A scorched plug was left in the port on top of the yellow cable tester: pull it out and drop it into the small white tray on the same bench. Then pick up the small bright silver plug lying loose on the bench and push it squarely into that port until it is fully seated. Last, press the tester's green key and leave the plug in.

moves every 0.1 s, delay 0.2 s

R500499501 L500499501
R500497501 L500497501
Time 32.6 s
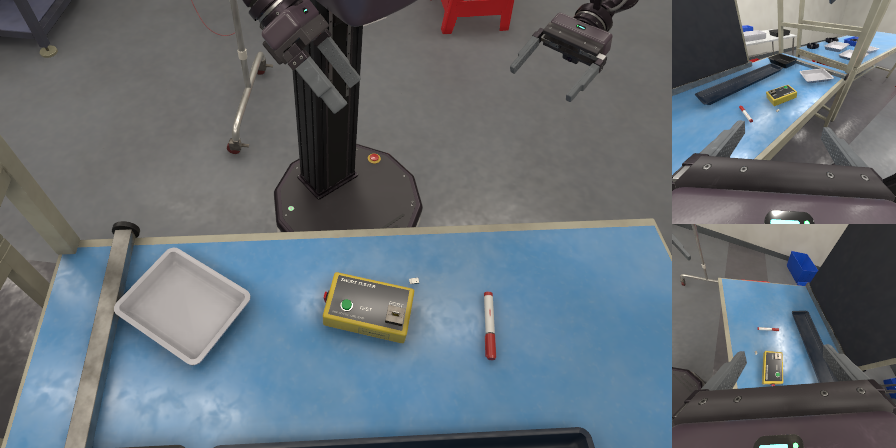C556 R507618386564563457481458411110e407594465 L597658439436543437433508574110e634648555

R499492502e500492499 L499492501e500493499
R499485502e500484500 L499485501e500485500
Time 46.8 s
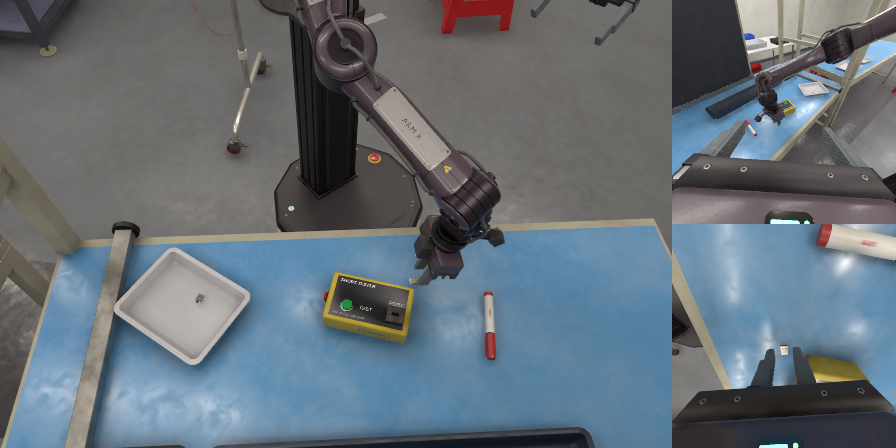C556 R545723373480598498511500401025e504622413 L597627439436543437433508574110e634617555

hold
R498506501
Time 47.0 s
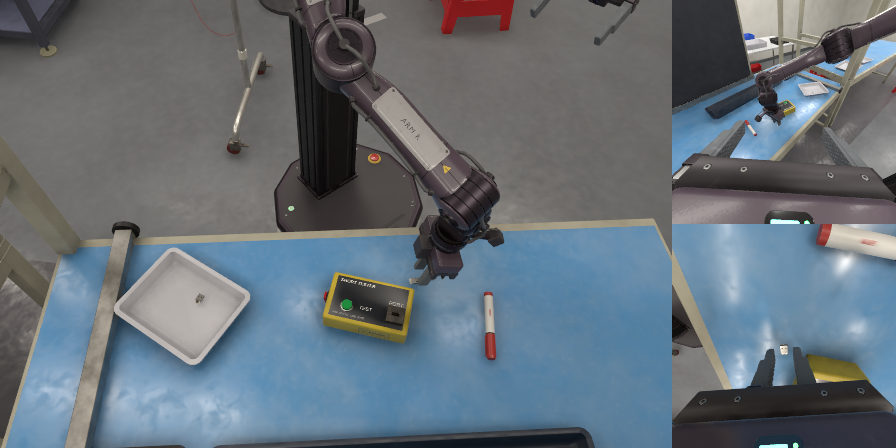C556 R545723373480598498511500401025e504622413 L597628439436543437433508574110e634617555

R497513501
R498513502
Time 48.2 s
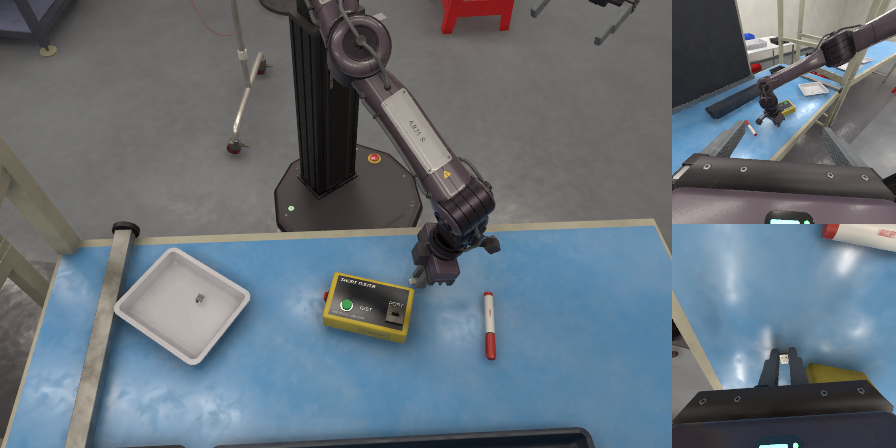C556 R545729373479598498510500401011e510623416 L597628439436543437433508574110e634617555

hold
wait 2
R498495502499501500500
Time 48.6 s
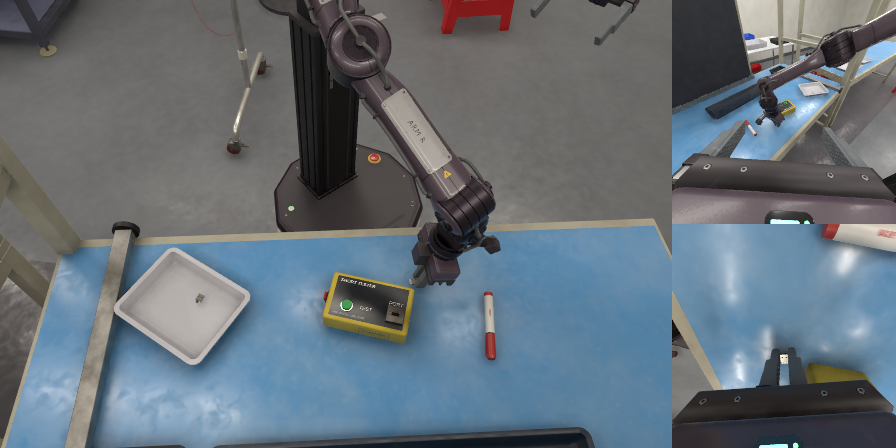C556 R545729373479598498510500401011e510623416 L597627439436543437433508574110e634617555

R498491502497503500500
R497488501493507500500
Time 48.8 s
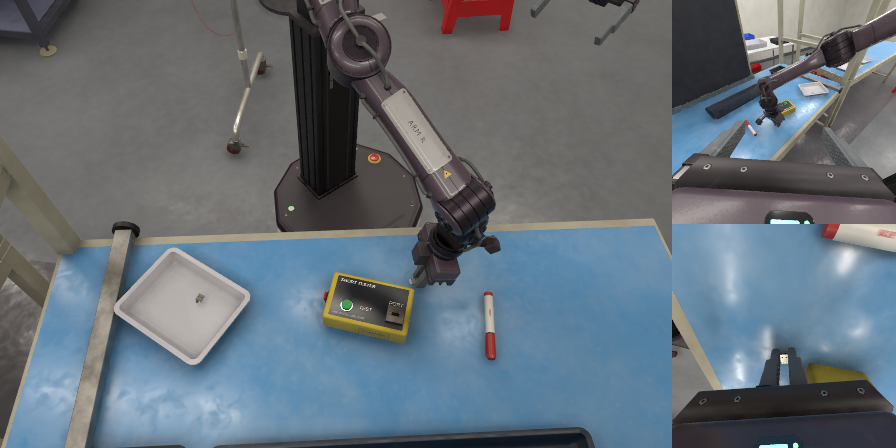C556 R545728373479598497510499400011e509623416 L597628439436543437433508574110e634617555

R497488501490510500500
R497489500489512500500
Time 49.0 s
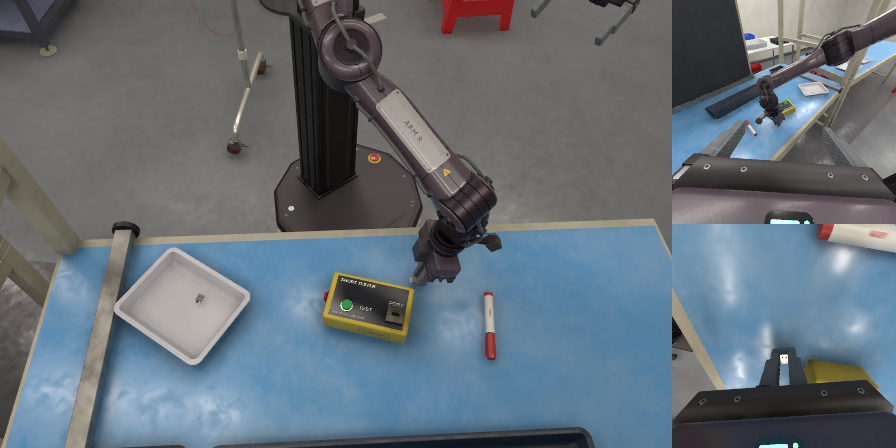C556 R545726373479597493505494400011e503624414 L597628439436543437433508574110e634617555

R498489499488513500500
R498489498487513499500
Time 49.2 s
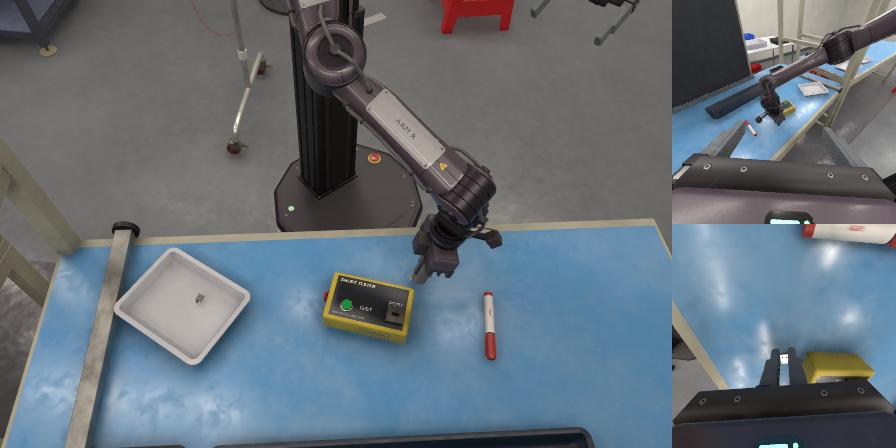C556 R544724373478597487496486401011e499624413 L597627439436543437433508574110e634617555

R497490498487512499500
R497490498487512498500
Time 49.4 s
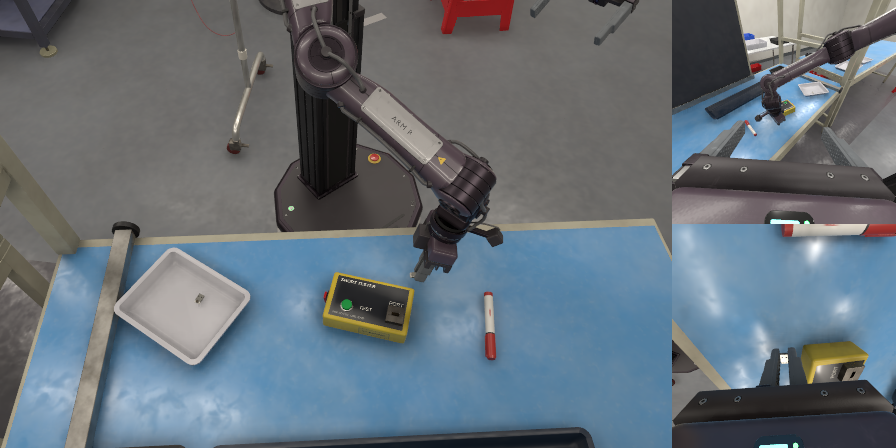C556 R544721373477595480485476404011e496625412 L597628439436543437433508574110e634617555

R497489497487512497500
R496490497487512497500
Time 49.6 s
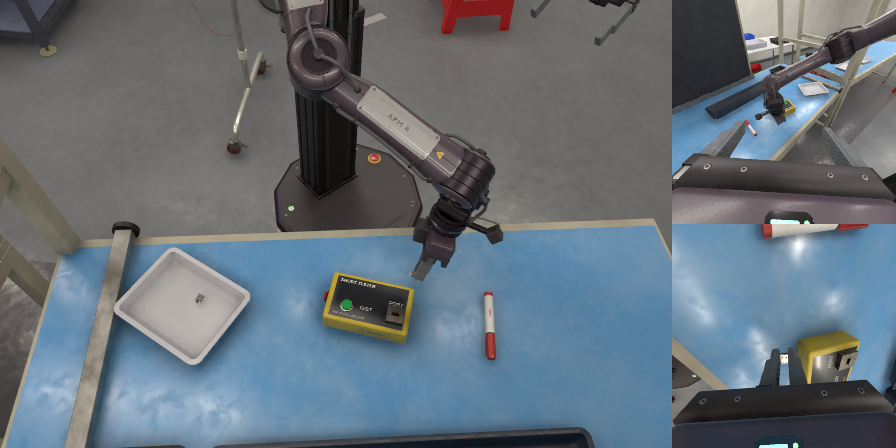C556 R544719372476593472476467409011e493625412 L597628439436543437433508574110e634617555

R495491497487512497500
R496491496487511496500
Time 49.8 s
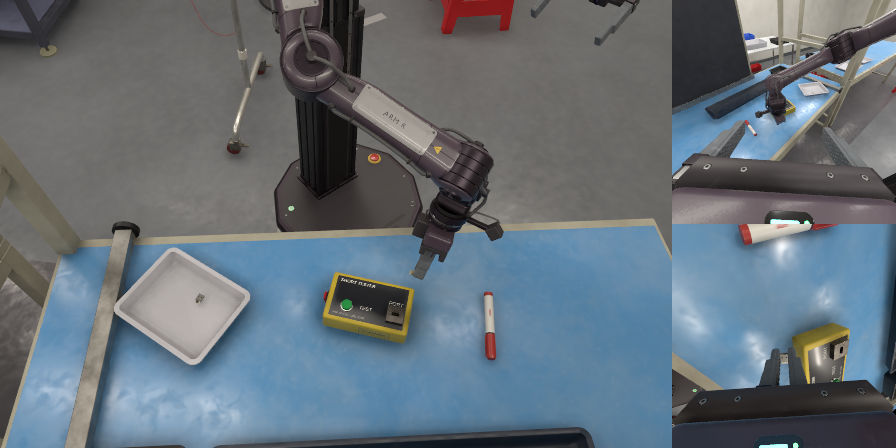C556 R543717371475590466467459415011e491626412 L597628439436543437433508574110e634617555

R496490496487511495500
R496491496487511495500
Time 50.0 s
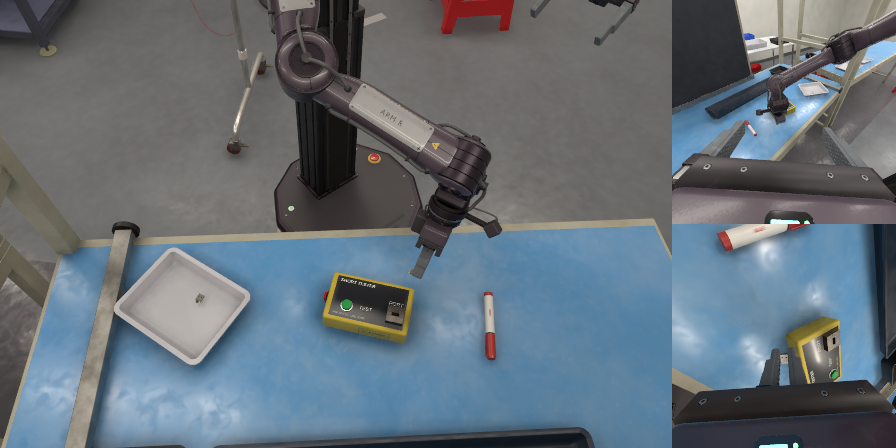C556 R542715370474587459459451423011e489627412 L597628439436543437433508574110e634617555

R496491495487511495500
R495491495487511494500
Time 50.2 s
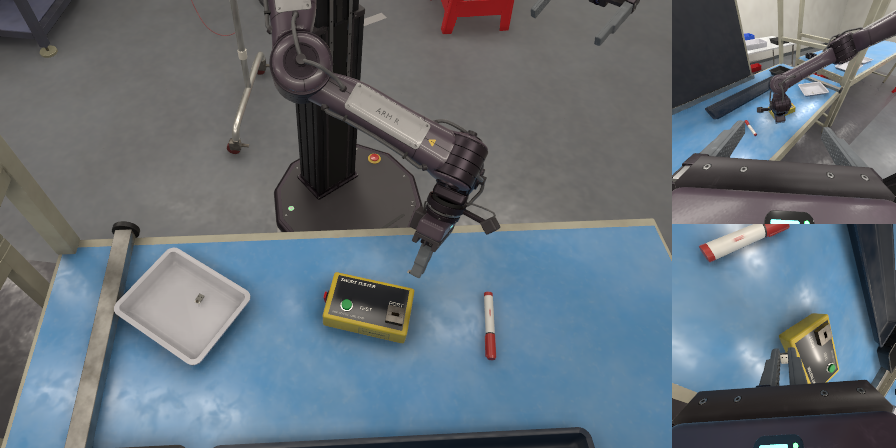C556 R542713369474584452450446432011e488628413 L597628439436543437433508574110e634617555

R495492495487510493500
R495492495486509493500
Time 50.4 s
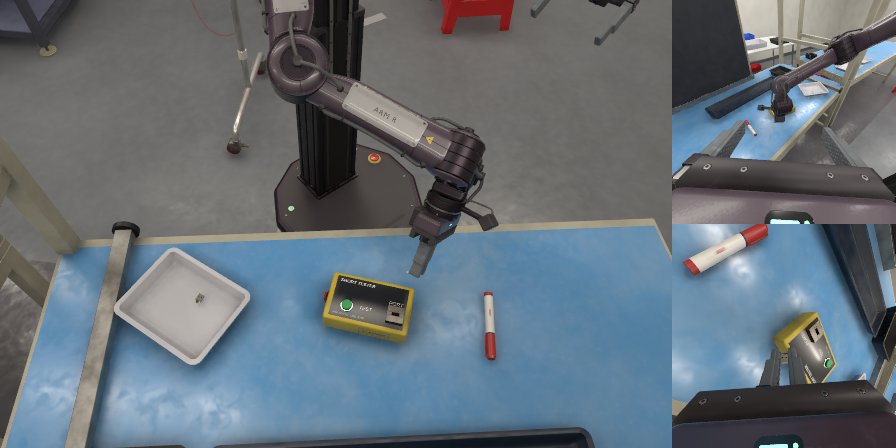C556 R541711368473580447442442443011e486628413 L597628439436543437433508574110e634617555

R495492495486509493500
R495492495487509492500
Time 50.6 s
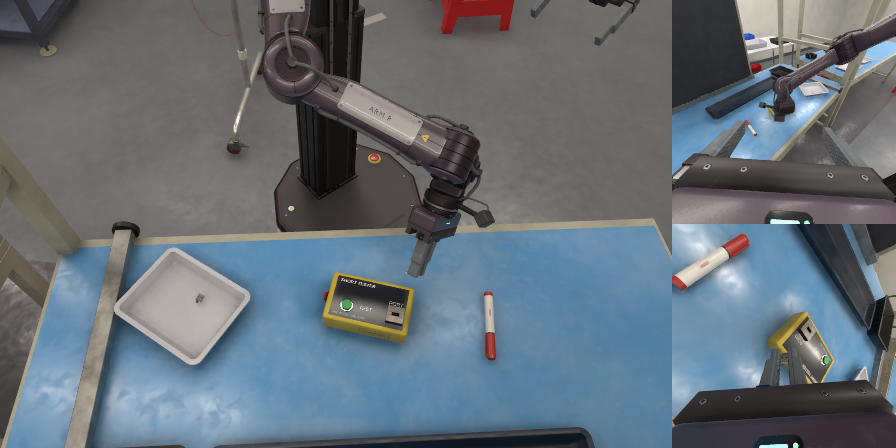C556 R540710366473575440435440453011e484629413 L597628439436543437433508574110e634617555

R495492494487509492500
R495492494487508492500
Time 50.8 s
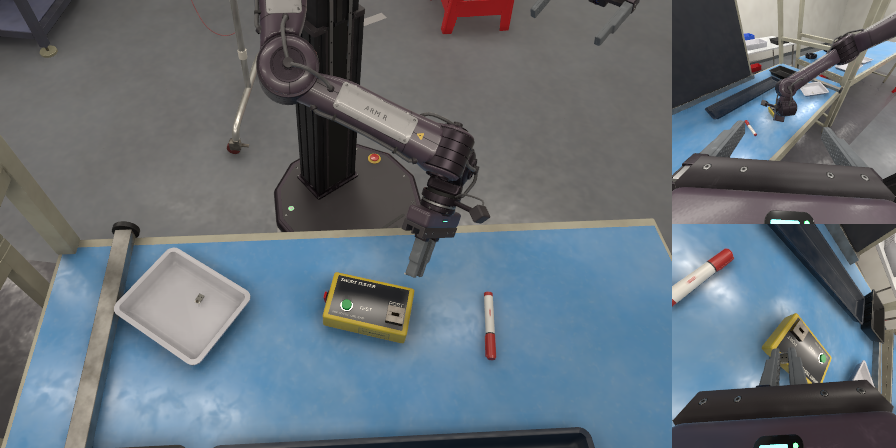C556 R539708365473571435428440464011e482629413 L597628439436543437433508574110e634617555

R494492493486508491500
R494493493486507490500
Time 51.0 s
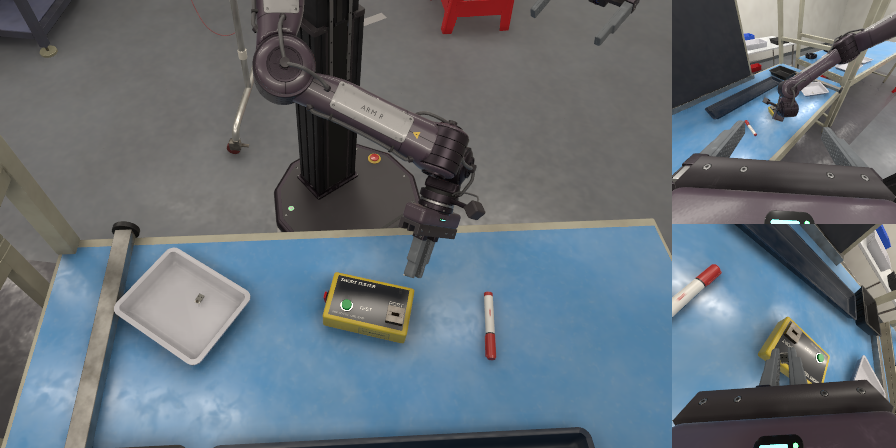C556 R538707364473565429423441475011e480628413 L597628439436543437433508574110e634617555

R494494494487507490500
R494494493487506490500
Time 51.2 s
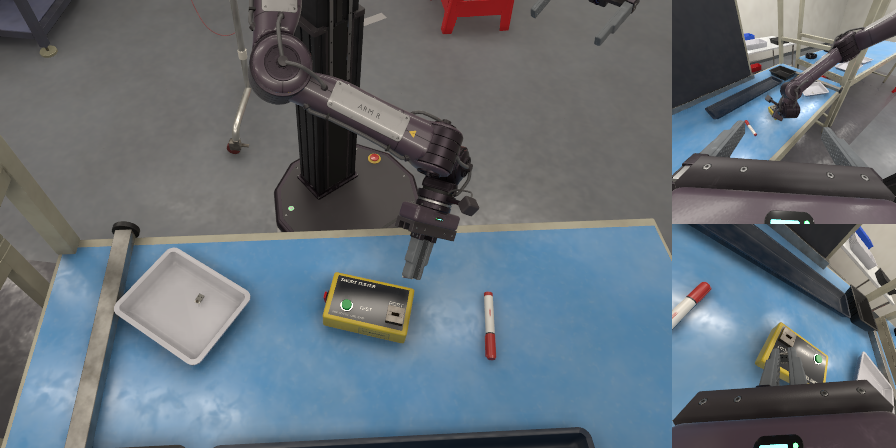C556 R537705362473559424417445486011e479627412 L597628439436543437433508574110e634617555

R495494493487506490500
R494495492487506489500
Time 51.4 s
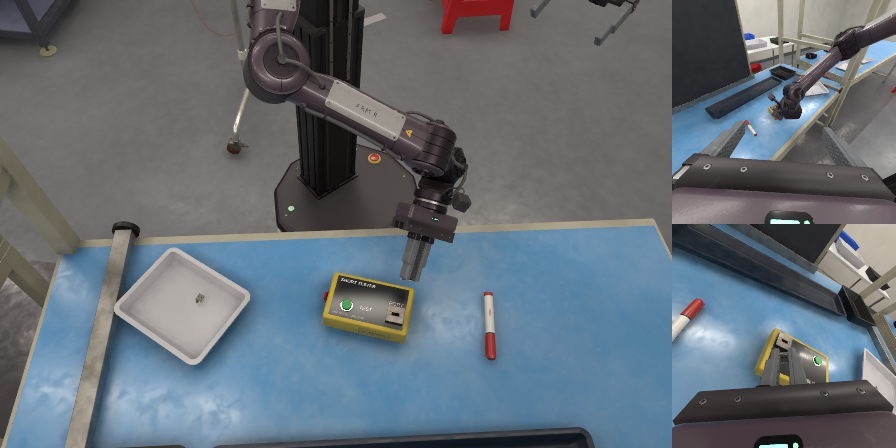C556 R536704360474554420413451496011e479625410 L597628439436543437433508574110e634617555

R494497492487505489500
R494498492487504489500
